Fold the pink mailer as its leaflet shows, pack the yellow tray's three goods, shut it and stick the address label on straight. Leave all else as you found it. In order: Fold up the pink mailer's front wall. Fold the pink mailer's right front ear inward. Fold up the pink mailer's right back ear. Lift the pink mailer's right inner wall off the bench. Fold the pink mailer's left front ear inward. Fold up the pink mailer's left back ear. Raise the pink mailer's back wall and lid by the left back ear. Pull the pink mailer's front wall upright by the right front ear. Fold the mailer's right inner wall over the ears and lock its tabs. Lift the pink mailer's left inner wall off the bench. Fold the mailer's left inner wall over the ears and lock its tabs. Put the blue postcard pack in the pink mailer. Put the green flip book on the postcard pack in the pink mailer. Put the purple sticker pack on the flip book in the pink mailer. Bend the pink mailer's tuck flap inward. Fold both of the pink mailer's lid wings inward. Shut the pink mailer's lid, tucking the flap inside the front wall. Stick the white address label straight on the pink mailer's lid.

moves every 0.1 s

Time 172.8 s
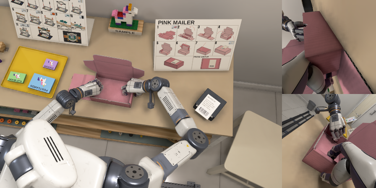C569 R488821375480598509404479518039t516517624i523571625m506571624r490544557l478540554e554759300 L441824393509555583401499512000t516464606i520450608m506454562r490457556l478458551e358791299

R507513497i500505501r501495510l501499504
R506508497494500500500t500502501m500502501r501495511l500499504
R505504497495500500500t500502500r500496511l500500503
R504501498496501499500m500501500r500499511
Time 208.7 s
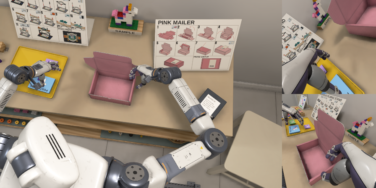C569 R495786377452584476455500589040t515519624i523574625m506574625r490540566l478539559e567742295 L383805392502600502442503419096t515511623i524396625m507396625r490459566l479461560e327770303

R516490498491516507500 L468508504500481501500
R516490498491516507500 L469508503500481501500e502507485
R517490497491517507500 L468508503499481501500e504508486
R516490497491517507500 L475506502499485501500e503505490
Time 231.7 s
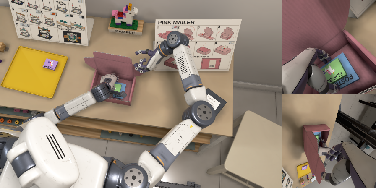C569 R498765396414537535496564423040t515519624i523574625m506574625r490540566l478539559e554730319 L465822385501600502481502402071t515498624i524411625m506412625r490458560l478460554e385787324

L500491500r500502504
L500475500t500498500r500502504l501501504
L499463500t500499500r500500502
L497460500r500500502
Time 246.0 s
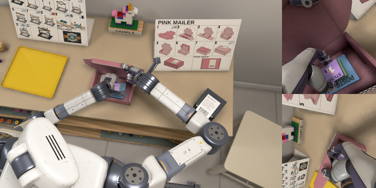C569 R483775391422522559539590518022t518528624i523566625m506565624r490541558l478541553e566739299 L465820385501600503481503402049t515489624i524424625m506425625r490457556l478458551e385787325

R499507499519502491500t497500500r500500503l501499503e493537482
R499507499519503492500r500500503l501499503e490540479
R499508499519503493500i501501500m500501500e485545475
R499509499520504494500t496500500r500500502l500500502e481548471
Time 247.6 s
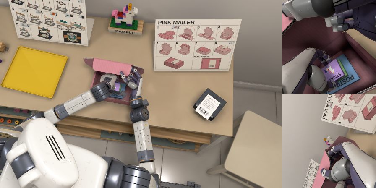C569 R482783389428469562561516578024t519527625i524568626m506563625r491540565l479540559e508796260 L465820385501600503481503402049t515488624i524424625m506424625r490457556l478458551e385787325

R507511499514501498500e470503505
R513512493508501499500
R519514487 Lt501479497m500511497
R521513485500500500500e516499487
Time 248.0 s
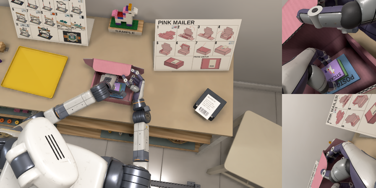C569 R486787386428462558561504579026t517526625i524567626m506566625r491540565l479540559e501797259 L465820385501600503481503402049t515488624i524424625m506424625r490457556l478458551e385787325

R515509491e516499491
Rt499499500i500501500m500501500r500500501l500499501
R500501501
hold
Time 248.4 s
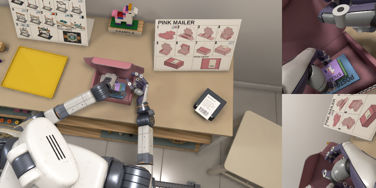C569 R489789384428462558561504579026t515527625i524567626m506567625r491540565l478539559e505796257 L465820385501600502481503402049t515488624i524424625m506425625r490457556l478458551e385787325

hold
R508499496497498493500t500493500i500507500m500507500 L499504499t500490500i499505500m500505499
R515498492494495487500 L499502499t500501500i500501500m500501500
R520496488493493483500 L500500500t500502500i500498500m500498500
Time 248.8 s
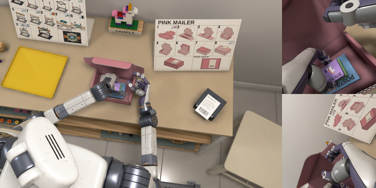C569 R492789382423471557559502581036t515521625i524573626m506572625r491540566l478539559e514795254 L465820385500600502481502402051t515489624i524423625m506424625r490457556l478458551e385787325

R519496488493493483500 L500496499t500504500i500496500m500496500
R517495490493493483500 L499486495t500507500i500490500m500489500r500501502l500501501
R515495493493493482500 L496475491500500499500t500506500i500491500m500490500r500500504l501503503
R515494497493493483500 L487472491499500496500t500501500m500494500r500501504l500501504
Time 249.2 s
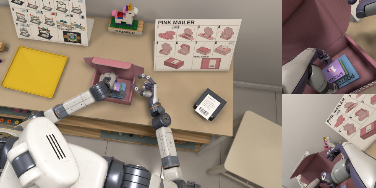C569 R498788378414496551551497586040t515520625i524575626m506574625r491540566l478539559e540784252 L464815383501600502481502402066t515496624i524414625m507414625r490458558l478459552e384787325

R514493500493493483500 L476475492498500493500t500498500r500502506l500501503
R511492505493493483500 L462479495497500488500r500502505l501501505e455499491
R509492508493493483500 L453480499497501485500r500501504
R508492510494493483500 L452479505497501484500l501500504
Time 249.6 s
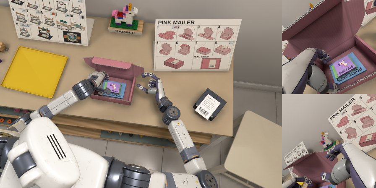C569 R503786379412522541541494591040t515519625i524575626m506574625r491540566l478539559e563764261 L451805380515599499481502402066t515494624i524413625m507413625r490460564l479461558e368786322

R507493511494494485500 L459478509497501484500r500500502l500500502
R506494512494494487500 L466477512497500486500
R507494512495495488500 L469478513497500487500
R505494512495495488500 L471480513497500488500
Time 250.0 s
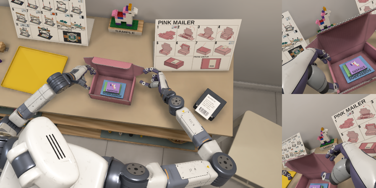C569 R506784383415541532533494594040t515519625i524575626m506574625r491540566l478539559e573743274 L437796384535593495481502402066t515494624i524413625m507413625r490460566l479461560e352782318

R503494512495495488500 L474481514497500488500
R504493513495495488500 L478482517497500488500
R505494513495495488500 L481484520497500489500
R505494515495495487500 L485485525498500488500
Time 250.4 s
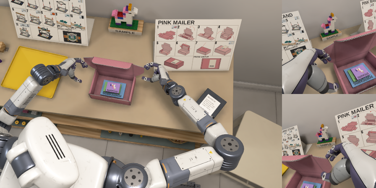C569 R508782388421556524526496597040t515519625i524575626m506574625r491540566l478539559e575724287 L428788391550586492481502402066t515494624i524413625m507413625r490460566l479461560e343778317

R505493517494494484500 L490485531498500487500
R506493515494495486500 L494486536497500486500
R505495509497497491500 L497486541497500486500
L499489534498500488500
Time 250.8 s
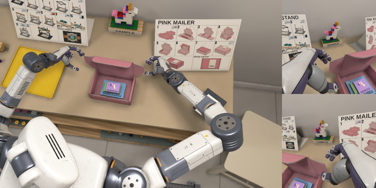C569 R510780393430570515519498598040t515519625i524575626m506574625r491540566l478539559e571706299 L425782405565575488481502402066t515494624i524413625m507413625r490460566l479461560e344776323

L501493519
R500500499500500500500
R499499500 L500499500500500500500
hold
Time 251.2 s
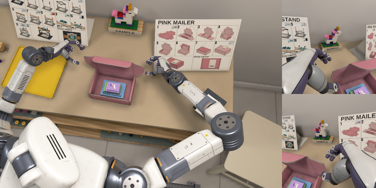C569 R510780393431571515519498598040t515519625i524575626m506574625r491540566l478539559e571705299 L426779409569571488481502402066t515494624i524413625m507413625r490460566l479461560e346775325

L500501500
hold
hold
R500500499 L500500499
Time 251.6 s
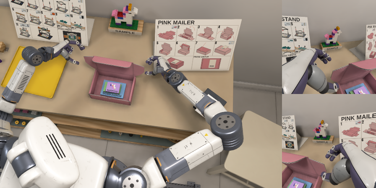C569 R510780393431571515519498598040t515519625i524575626m506574625r491540566l478539559e571705299 L426780410569571488481502402066t515494624i524413625m507413625r490460566l479461560e346775325

R500499498 L500501499
hold
hold
hold
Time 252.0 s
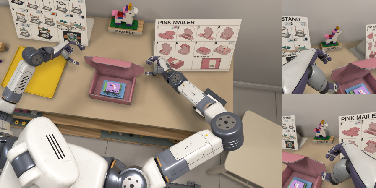C569 R510780393431571515519498598040t515519625i524575626m506574625r491540566l478539559e571705299 L426780409569571488481502402066t515494624i524413625m507413625r490460566l479461560e346775325

R498503502499500500500t500512500i500488500m500489500 L503502501499500500500t500488500i500511500m500511500
R496505504498500500500t500506499i500496499m500498499 L505505501498500500500t500487500i500512500m500512500
R495506506497500501500t501519496i499490498m500492498r499501498l501501498 L507506501498500501500t500488500i500512500m500512500
R495506506t500505500i500495500m500495500r499500500l501500500 L507507501498500501500t500490500i500512500m500512500
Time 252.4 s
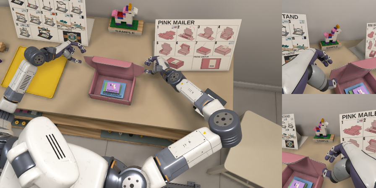C569 R509781394430570513519501598019t515533623i523566625m506567624r490541565l479539559e569705301 L428782409569571486481500402041t515481624i524425625m507426625r490460566l479461560e348776326

R495506505498500500500t500501501i500497501m500497501r500500501 L506506502498499501500t500491500i500512500m500512500
R495506504498500500500t499497502i500498501m500497501l500500501 L506506501498499500500t500491500i500508500m500510500
R494506503t501508497i499494498m500495498r500500499 L506506500t500492500i499506500
R494507502t502522492i498488496m500489496r500500497l500500498 L506506499t500497499i499504499m500502499
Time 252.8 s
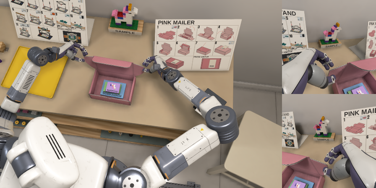C569 R506784395430571511519503598009t515536623i523560625m506561624r490540565l479539559e567706305 L430784410569571485481497402019t515471624i524436626m507437625r490460566l479461560e350777327

R494507501t500498500i500501500m500499500r500500501l500500501 L506506499t501485496i498510498m499508497r500500498l500499498
R494506501t499491503m500503502r500500501l500500501 L507506499t500497499i500502499m500502499r500500499l501500500
R493507501t499486504i501506502r500500502 L506507499t501489497i500505498m500505498r500500498l501500498
R493506502t500494502i501502501 L506507499t500503501i501498501m500498501r500500501l500500501
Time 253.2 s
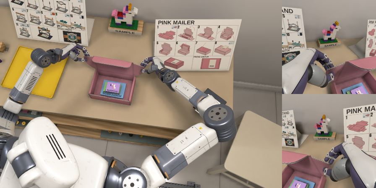C569 R504787396430571511519503598016t515531624i523563626m506562625r490540566l478539560e567708306 L433787409569571485481498402005t516462622i523442624m506442623r490460565l479461558e351778326

R493507501t500499500 L506507498t500505502i501496502m500496502l500500501
R494506501 L506506498
hold
R499501500
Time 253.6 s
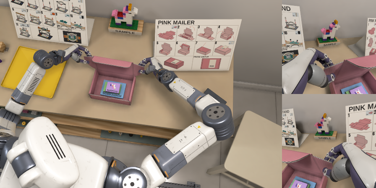C569 R502789396430571511519503598016t515531624i524563626m506562625r490540566l478539560e566709308 L435789409569571485481497402016t515468624i524438626m506437625r490460566l479461560e353779326

L500500500
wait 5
L499500501
hold
hold
hold
Rt500505500i500493499m500495500 Lt500495500i500507500m500505500
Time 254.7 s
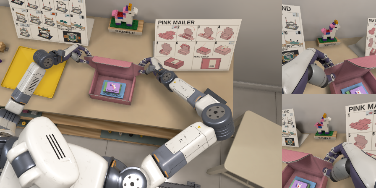C569 R502789396430571511519503598016t515531624i524563626m506562625r490540566l478539560e566709308 L434789409569571485481497402016t515468624i524438626m506437625r490460566l479461560e353779326

hold
Ri500494500m500495500 Lt500495500i499507499m500505500
Rt500504500i500495500m500495500 Lt500496500i499507499m500505500
Rt500504500i500495500m500495500 Lt500496500m500505500
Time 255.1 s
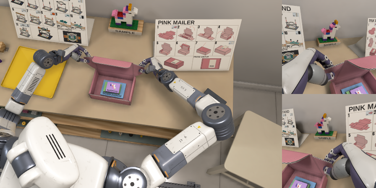C569 R502789396430571511519503598004t515536624i524555626m506556625r490540566l478539560e566709308 L434789409569571485481497402004t515463624i524446626m506443626r490460566l479461560e353779326

Rt500504500i499495500m500495500 Lt500496500i500504500m500506500
Rt500501500i499498500m500498500 Lt500498499i500502499m500501499
Rt500505498i499497499m500498499r500500499l500500499 Lt500492497i499504498m500502498r500500499l500500499
Rt501511496i499496498m500496497r500500497l501500497 Lt501487495i498506497m499504497r500500497l501500497
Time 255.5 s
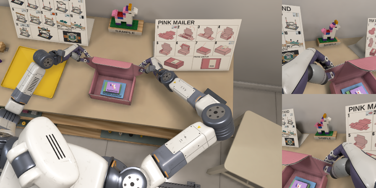C569 R502788396430571511519503598000t515537625i524552626m506553626r490540566l478539560e566709308 L434789409569571485481497402000t515462624i524448625m506447625r490460566l479461559e353779326

Rt502515494i498494497m500494496 Lt501486494i498507497m499505497
Rr500500497l501501497 Lt501486495r500500497
R500500500t501514495i498493497m499494497r500500497l501500497 Lr500500497l501500497
Rr500500497 Lm500505498
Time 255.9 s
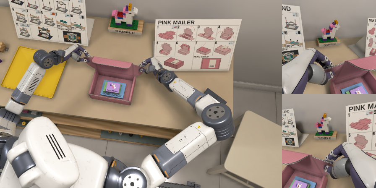C569 R502789396430571511519503598000t515539624i523553625m507553625r490540562l479540556e566709308 L435789409569571485481497402000t515461624i524448625m506447624r490460562l479461556e353779326

Rr500500497l500500498 Lr500500497
R500500500500501500500r500500497l500500498 L500500499500499500500i498508497r500499497l500500498
R499500498500507500500e500497500 L500500497500493501500
R498500495500514500500r500501498l500501498 L500500494500486501500
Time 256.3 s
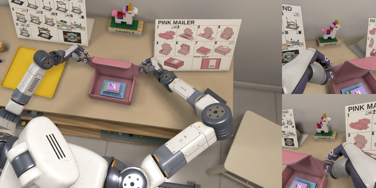C569 R502789396430570514522503597000t515539624i523552625m506553625r491540559l479539553e566709308 L435789409569571488485497401000t515461624i524448625m506447625r490459559l479461553e353779325

R497500492500519499500e501496498 L500500492500482501500r500499498l500499499
R496500492500520499500e502501497 L501500491500480500500
R496500493499519499500m500492497r499501499l500501499e501507498 L501500492500480500500e517517480
R496500493499519500500e501512499 L502499493500480500500t503487496r499499499l500499499
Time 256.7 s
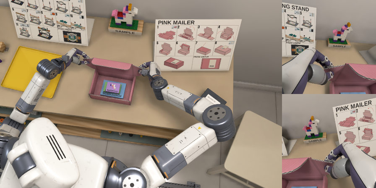C569 R501789394437571531547503588000t514540624i523552625m506554626r490541557l479541552e566709307 L434789406570571506512497401000t514461624i523449625m506446625r490458557l479460552e357786317

R495500493500519500500e500517500 L503499492500481501500
R494500492500519500500t503512496m499490495r500501499l500501499e498521502 L504500491500481500500i499506498m500508496l500499499
R493500493501519500500e495524505 L505500490501481500500
R491500493502519500500e493524508 L506501490501481500500
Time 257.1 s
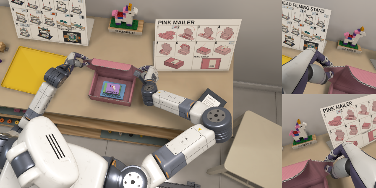C569 R500788392449572547569503572000t513540623i523551625m507555626r490542556l478542551e566716307 L434788404565572525538498407000t514460624i524449625m507444626r490458556l478459551e367791309

R489500493502519500500e489528511 L507501489501481500500e527512485
R488500493502519500500e486530513 L508501489501480500500t505489496m498511495r500499499e521507490
R486501492503519500500t505511496i499495498m499488493r500501500e483533514 L509501488502481499500e516504492
R483502491504518500500e479535515 L511502486504482499500t506490496i497508496m499512494e515504492
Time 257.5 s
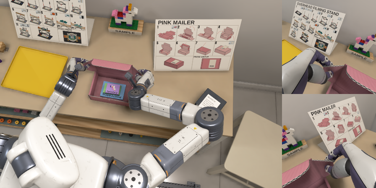C569 R498789389464571561586500551000t513541623i523552625m507555626r490542556l478542551e562727311 L435789401556571543561500421000t513458623i524448626m506443626r490457556l478459551e375794304

R479503490506517500500e476539514 L515504482505483498500e513504491
R477505489507514500500e473542512 L518506480506486498500e510503491
R476508489507509500500i498491497m498491496e476540506 L518508480506492498500i497511496m499507497e502502492
R477510490507503500500e480536500 L517511481506497499500i498511496m499504498e497502490
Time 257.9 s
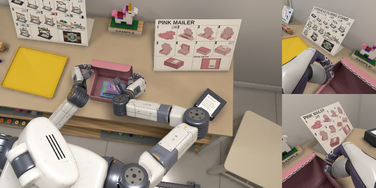C569 R492790384478566572594496533000t517540624i524555626m507552624r490543556l478542551e553742315 L440790394547565560576505435000t517461624i524444626m507448624r490457556l478459551e379795301

R482515487507500500500i498491497m499494498e487533492 L512515480506500499500
R487519484506499499500t499513495i498489496m500496498e491533486 L507521479505502499500t499488496i497514495m500503499
R490524483506498500500e493533481 L504525479505503498500
R493526485506498500500t496512496e495531479 L503528482505503499500t496490496
